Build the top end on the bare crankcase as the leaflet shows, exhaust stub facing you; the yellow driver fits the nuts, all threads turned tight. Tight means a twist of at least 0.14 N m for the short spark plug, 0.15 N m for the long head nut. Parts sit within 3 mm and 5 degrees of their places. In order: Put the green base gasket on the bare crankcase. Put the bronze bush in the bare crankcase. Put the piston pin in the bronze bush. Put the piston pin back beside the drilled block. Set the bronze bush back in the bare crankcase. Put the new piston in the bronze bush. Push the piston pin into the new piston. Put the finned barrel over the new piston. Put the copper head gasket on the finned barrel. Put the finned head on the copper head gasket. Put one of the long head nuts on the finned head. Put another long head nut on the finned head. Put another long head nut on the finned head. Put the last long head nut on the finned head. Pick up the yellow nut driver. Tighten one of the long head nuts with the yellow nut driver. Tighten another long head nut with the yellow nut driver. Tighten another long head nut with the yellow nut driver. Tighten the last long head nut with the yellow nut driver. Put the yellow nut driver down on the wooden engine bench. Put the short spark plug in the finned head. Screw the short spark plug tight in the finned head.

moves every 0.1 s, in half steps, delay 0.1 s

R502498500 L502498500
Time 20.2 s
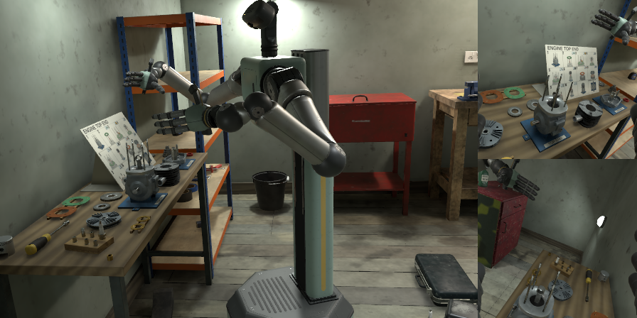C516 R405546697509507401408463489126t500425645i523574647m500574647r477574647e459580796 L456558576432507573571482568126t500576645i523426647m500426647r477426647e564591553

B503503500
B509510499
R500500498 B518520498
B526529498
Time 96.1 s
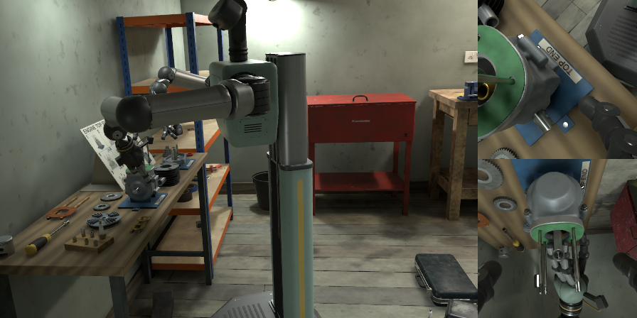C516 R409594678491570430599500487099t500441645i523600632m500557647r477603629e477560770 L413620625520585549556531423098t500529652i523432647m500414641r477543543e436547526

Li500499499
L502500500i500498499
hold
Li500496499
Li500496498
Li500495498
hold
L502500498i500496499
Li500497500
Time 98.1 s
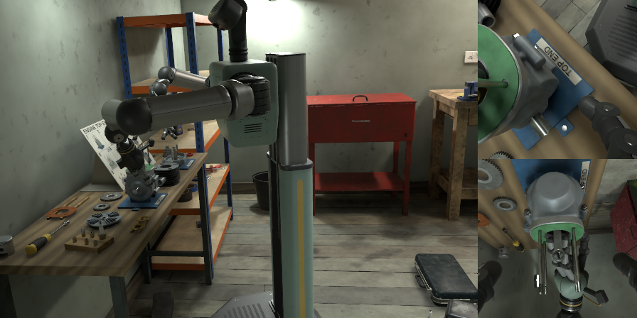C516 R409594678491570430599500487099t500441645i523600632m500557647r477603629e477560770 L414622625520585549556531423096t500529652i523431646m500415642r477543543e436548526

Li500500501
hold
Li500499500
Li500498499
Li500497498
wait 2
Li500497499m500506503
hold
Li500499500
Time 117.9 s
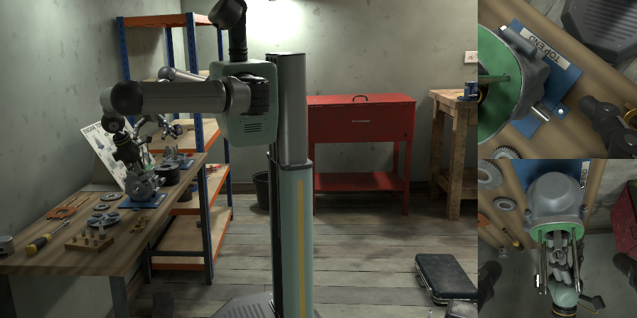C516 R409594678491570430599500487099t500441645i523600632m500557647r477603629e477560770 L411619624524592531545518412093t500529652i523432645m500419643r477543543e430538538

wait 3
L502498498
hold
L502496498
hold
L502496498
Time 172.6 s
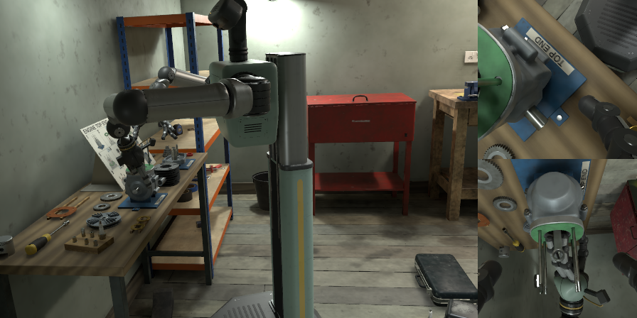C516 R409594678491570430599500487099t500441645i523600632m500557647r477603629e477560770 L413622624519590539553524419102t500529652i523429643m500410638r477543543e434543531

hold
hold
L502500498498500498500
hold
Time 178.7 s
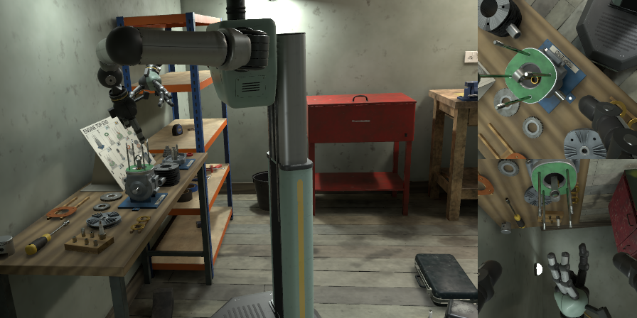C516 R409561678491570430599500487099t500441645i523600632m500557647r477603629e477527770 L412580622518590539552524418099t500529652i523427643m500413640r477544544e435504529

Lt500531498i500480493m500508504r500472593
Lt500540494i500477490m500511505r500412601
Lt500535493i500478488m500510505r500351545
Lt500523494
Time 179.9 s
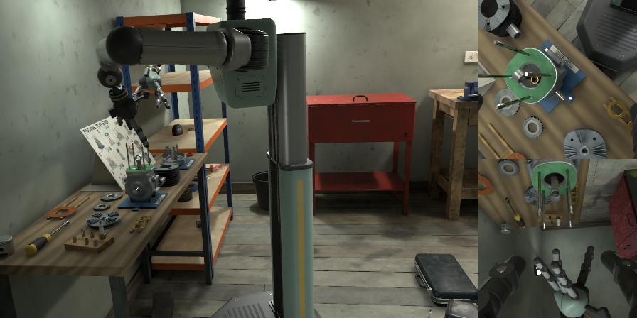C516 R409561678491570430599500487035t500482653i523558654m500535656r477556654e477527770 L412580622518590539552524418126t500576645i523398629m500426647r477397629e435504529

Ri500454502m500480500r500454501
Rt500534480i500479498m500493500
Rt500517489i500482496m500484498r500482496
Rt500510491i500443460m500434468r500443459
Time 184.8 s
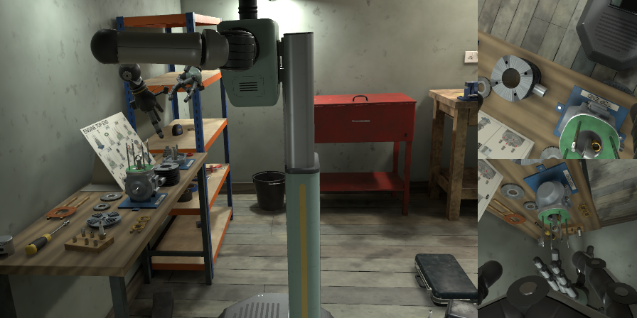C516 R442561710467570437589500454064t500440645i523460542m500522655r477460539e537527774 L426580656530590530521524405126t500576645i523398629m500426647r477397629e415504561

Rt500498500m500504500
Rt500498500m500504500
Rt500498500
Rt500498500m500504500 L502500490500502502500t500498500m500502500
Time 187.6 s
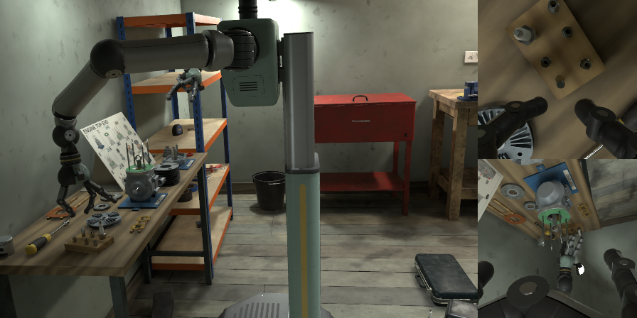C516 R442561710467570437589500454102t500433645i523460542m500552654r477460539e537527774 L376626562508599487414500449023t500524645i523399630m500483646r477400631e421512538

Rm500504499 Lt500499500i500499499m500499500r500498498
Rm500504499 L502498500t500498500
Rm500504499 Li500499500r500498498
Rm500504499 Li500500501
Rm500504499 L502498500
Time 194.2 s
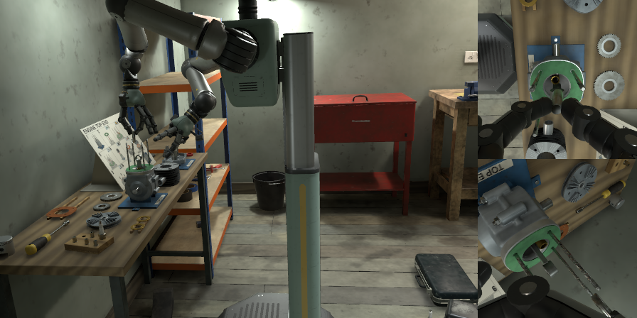C516 R430600641432565465488443419126t500431645i523460542m500593637r477460539e446532738 L405580639497599485403500522005t500512644i523422645m500489646r477423645e423474585

R518510492499514496500m500505496e432426401 L506496512500504500500
R520510494499516496500m500505496e459438437 L508502510500504500500
R528512492497522495500m500505496e479490456 L507520508
R538514488495526493500m500504496e494546474 L503538503
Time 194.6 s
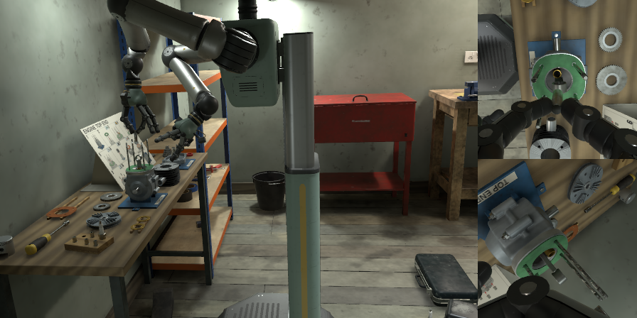C516 R433602640430566473476442422126t500431645i523460542m500599632r477460539e434519719 L406581641497599485403500525005t500512644i523422645m500489646r477423645e423475588

R529510490495518495500e505548495 L502540500
L502526500
R504500501500502500500 L502514498
Rm500500501
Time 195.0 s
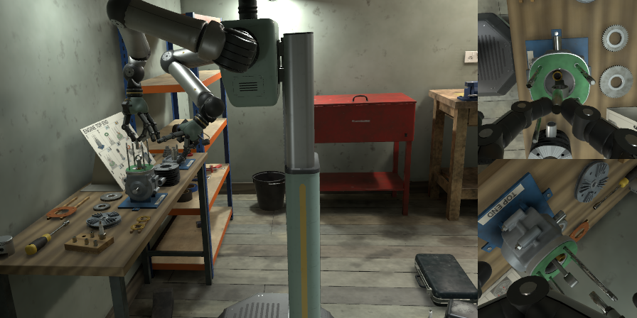C516 R437603639429567477468441426126t500431645i523460542m500601630r477460539e434525717 L406588641497599485403500525005t500512644i523422645m500489646r477423645e421479589

hold
Rm500500501
Rm500501499
Rm500502498
Rm500501499
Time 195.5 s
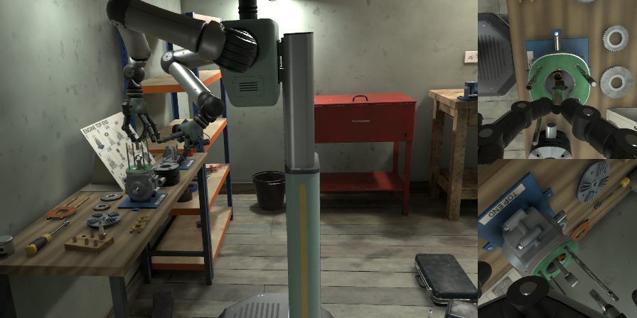C516 R437603639429567477468441426126t500431645i523460542m500602630r477460539e434525717 L406588641497599485403500525005t500512644i523422645m500489646r477423645e421479589

R504500501
Rm500499501
hold
hold
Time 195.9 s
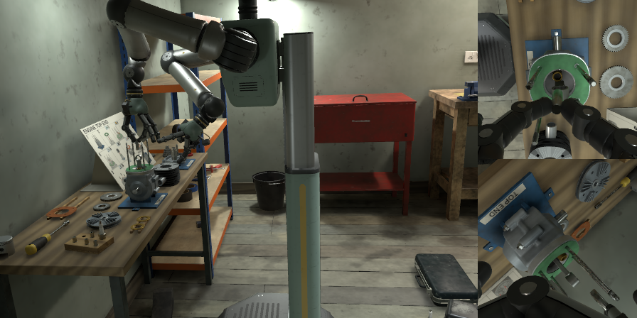C516 R437603639429567477468441425126t500431645i523460542m500603629r477460539e434524717 L406588641497599485403500525005t500512644i523422645m500489646r477423645e421479589

Rm500500499 L500504498502494498500
R502500500m500501499 L499510496505488497500
Rm500500499 L498516491505480495500
R502500498m500500501 L496522489508476493500
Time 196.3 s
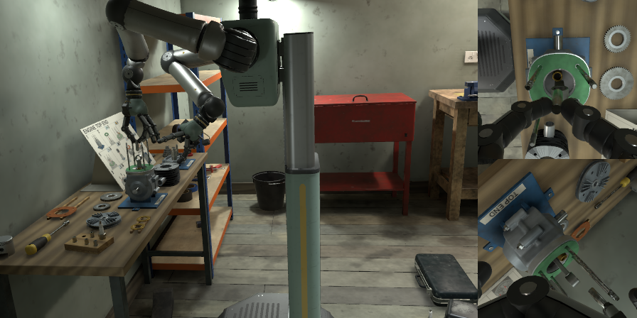C516 R437604639430567477468441426126t500431645i523460542m500603629r477460539e434524717 L406590641499599487402502519005t500512644i523422645m500489646r477423645e420482586

L498524491505484495500
L501524496502494498500
L502524500
L502524500
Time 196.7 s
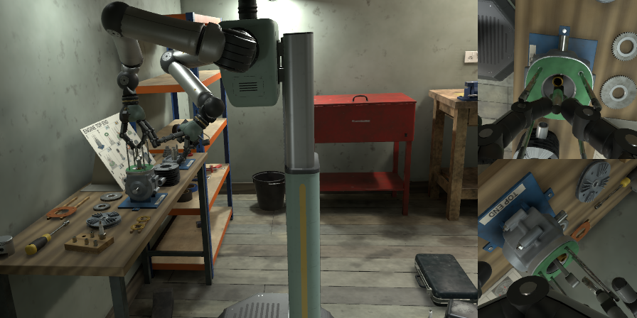C516 R437604639430567477468441425126t500431645i523460542m500602630r477460539e434524717 L405595640503599490400504509005t500512644i523422645m500489646r477423645e418487584

L502520500500500500500
L502514498
L502506498
hold
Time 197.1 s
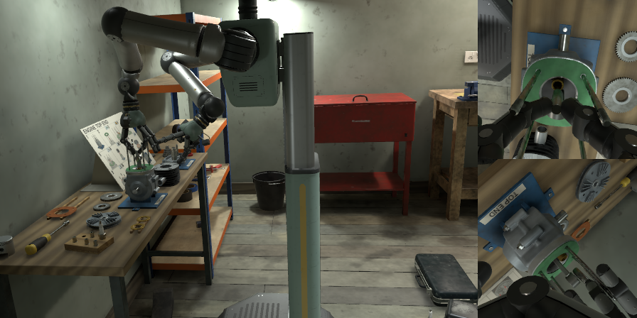C516 R437604639430567477468441425126t500431645i523460542m500602630r477460539e434524717 L405599640503599490400504509005t500512644i523422645m500489646r477423645e417489585

hold
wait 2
L502502498
L502506498
L502510498
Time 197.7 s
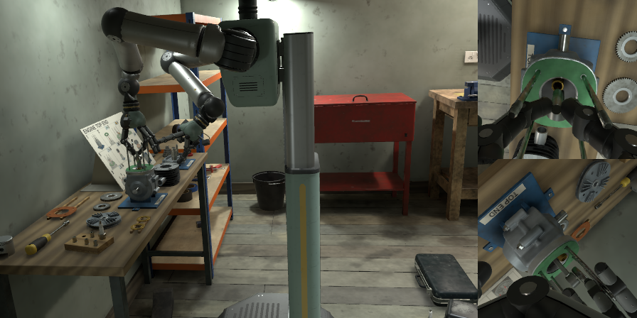C516 R437604639429567477468441425126t500431645i523460542m500602630r477460539e434524717 L405600640503599490400504509005t500512644i523422645m500489646r477423645e417490585

L502512498
L502512498500500498500
L502512498
L502510500
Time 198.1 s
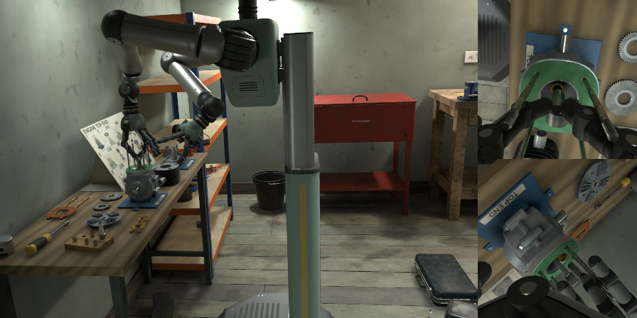C516 R437604639429567477468441426126t500431645i523460542m500602630r477460539e434524717 L405603640504599490400505508005t500512644i523422645m500489646r477423645e417492585

L502508500
hold
hold
hold
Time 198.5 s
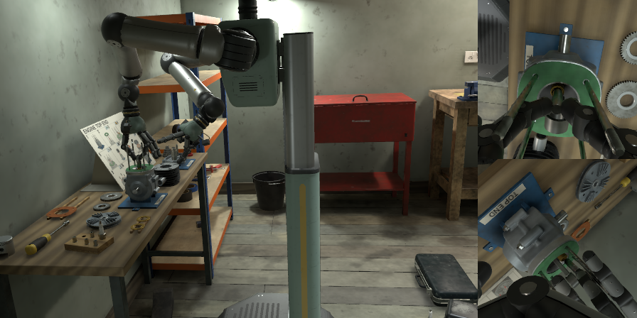C516 R437604639429567477468441425126t500431645i523460542m500602630r477460539e434524717 L405604640504599490400505509005t500512644i523422645m500489646r477423645e417493586

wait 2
L502500498500498500500
hold
L504502499
L504502499
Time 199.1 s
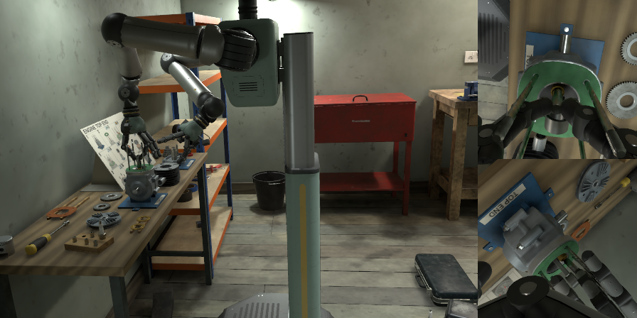C516 R437604639429567477468441425126t500431645i523460542m500602630r477460539e434524717 L405605640504599490400505508005t500512644i523422645m500489646r477423645e417493586

L502504498
L502504498
L502504498498500500500
L502504498498500502500
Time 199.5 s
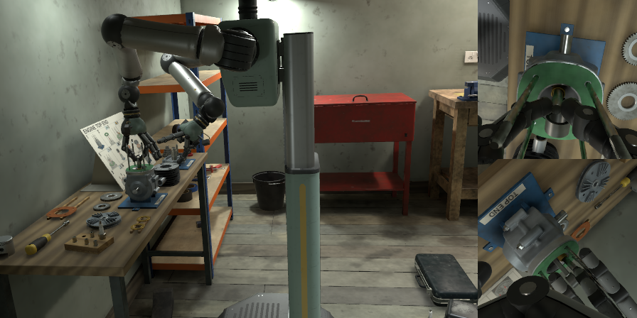C516 R437604639429567477468441425126t500431645i523460542m500602630r477460539e434524717 L405606640505599489400505508005t500512644i523422645m500489646r477423645e417494586

L502504500498500502500
L502504500
hold
hold
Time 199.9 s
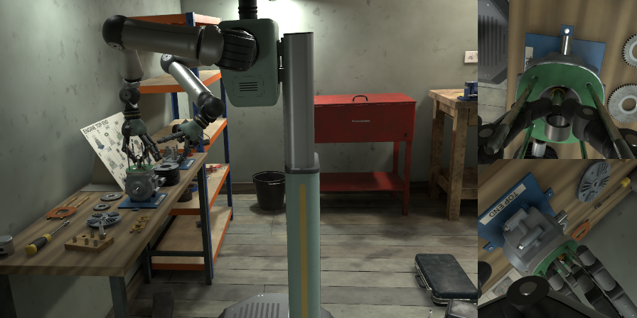C516 R437604639430567477468441426126t500431645i523460542m500602630r477460539e434524717 L405607640504599488400505508005t500512644i523422645m500489646r477423645e417494587

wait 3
L500498498500502500500
L500500498500506500500
L498500500500510500500
L496500501498512502500
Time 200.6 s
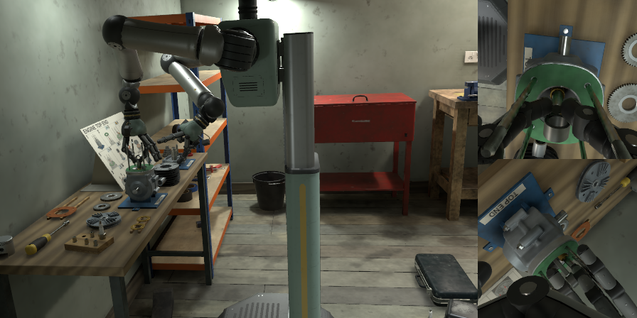C516 R437604639429567477468441425126t500431645i523460542m500602630r477460539e434524717 L405607640504599488401505511005t500512644i523422645m500489646r477423645e417494588

L496500501498514502500
L498500502500514500500
L498500502500512500500
L502498498500498500500
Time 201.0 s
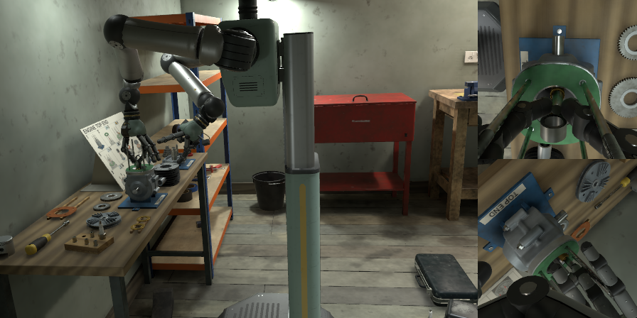C516 R437604639429567477468441426126t500431645i523460542m500602630r477460539e434524717 L404607640502599487402505521005t500512644i523421645m500489646r477423645e417494590

L503498497500496500500
hold
hold
hold
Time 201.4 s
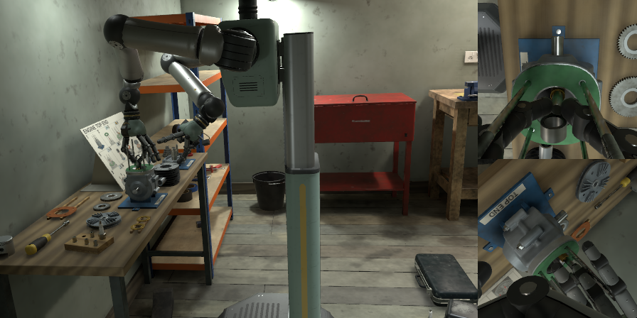C516 R437604639430567477468441426126t500431645i523460542m500602630r477460539e434524717 L404607640502599487402505520005t500512644i523422645m500489646r477423645e417494589

hold
L502500498500502500500i500495497r500495497
Li500492496r500492496
Li500492496r500492496
Li500492496r500492496
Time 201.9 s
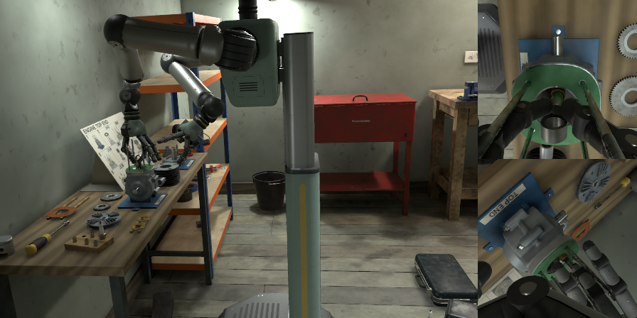C516 R437604639430567477468441425126t500431645i523460542m500602630r477460539e434524717 L404607640502599487402505521005t500512644i523416642m500489646r477418643e417494589

Li500492495r500492495
Li500493495r500492495
Li500493495r500493495
Li500493495r500493495
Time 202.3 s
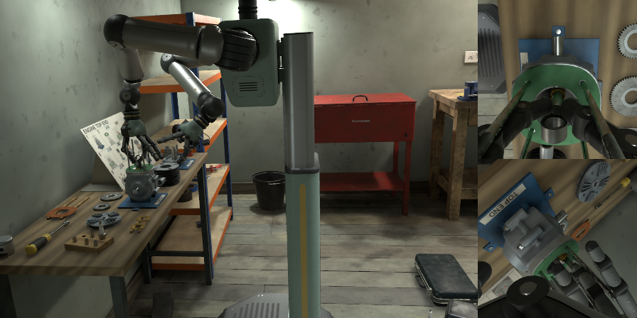C516 R437604639429567477468441426126t500431645i523460542m500602630r477460539e434524717 L404607640502599487402505521005t500512644i523407637m500489646r477408637e417494589

hold
hold
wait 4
L500498498
L498498502500504500500
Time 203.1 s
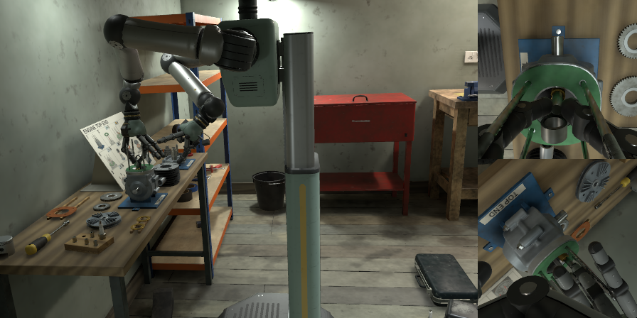C516 R437604639429567477468441426126t500431645i523460542m500602630r477460539e434524717 L404607640502599487402505521005t500512644i523401633m500489646r477403633e417494589

L498498502500506500500
hold
Li500497498r500494495
hold
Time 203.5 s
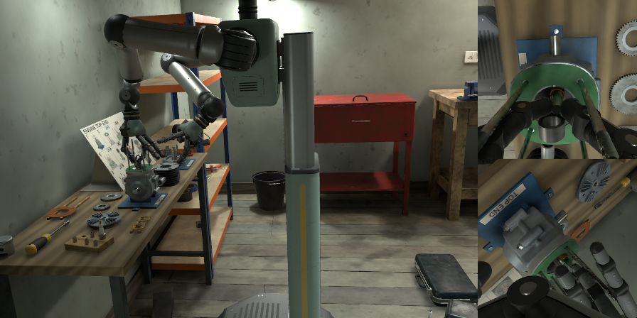C516 R437604639429567477468441425126t500431645i523460542m500602630r477460539e434524717 L404607640502599487403505523005t500512644i523401632m500489646r477403633e417494590

hold
R509510506500502498500e506510510 L500498500502500502500i500497498
R517522516501504496500e507512516 L498498500
R525534524499508494500e508518518 Li500497498m500511496r500499499
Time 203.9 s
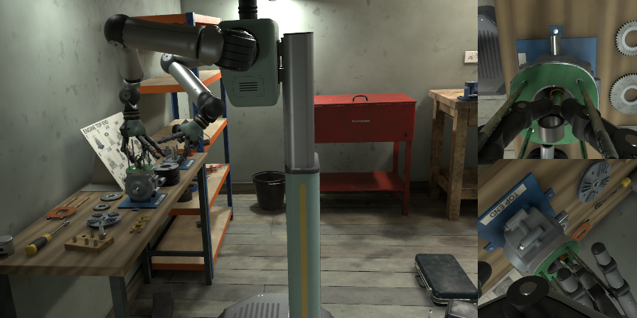C516 R438605640430568478467442426126t500431645i523460542m500602630r477460539e435525718 L403607640501599487403504523005t500512644i523399631m500489646r477397629e417493590

R532542530500510492500e508524518
R535548535500510492500e512526519
R533548534500510490500e512526521
R529546535500510490500e519530533
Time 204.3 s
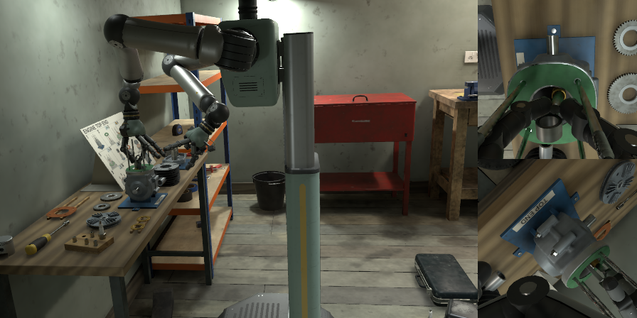C516 R444614647432571482459443429126t500431645i523460542m500602630r477460539e436529719 L403607640501599487403504523006t500511644i523397629m500487647r477396628e417493590

R522546538498512489500e528534547
R504540538498512489500
R486534534501512488500
R474524527500510490500
